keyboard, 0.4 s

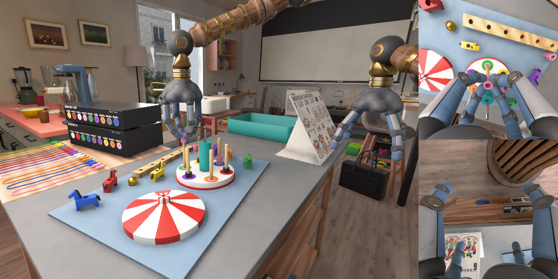R 517 216 682, 0 100 0, -100 0 -3, 195, tips 0 -110 179, 109 0 179, 0 109 179, -109 0 179. L -89 189 728, 0 100 0, -51 0 86, 17, tips 0 17 179, 17 0 179, -1 -19 179, -19 0 179. Base. Camera 346, 0 28 96, 100 0 0

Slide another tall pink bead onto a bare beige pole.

L> a1 f17 s3 x15
